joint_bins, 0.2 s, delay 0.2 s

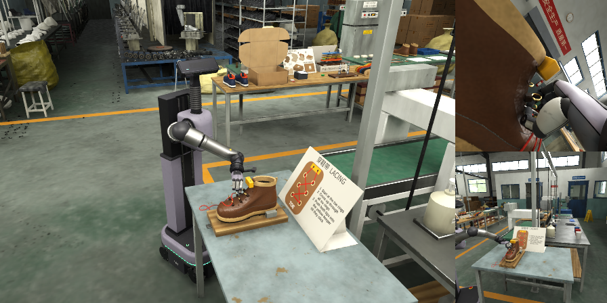R joints 123 35 40 101 -136 -86 122, 602 -260 128, 37 -42 -83, 54 -62 56, 0, tips 15 32 90, 16 44 92, 6 37 57, -8 35 51. Torso joints 676. Base. Camera 1423 -1220 968, -61 66 -44, 74 68 -1

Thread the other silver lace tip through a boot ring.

132 141 126 137 114 142 134 0 128 128 128 128 128 128 128 128 128 128 128 128 128 128 128 128
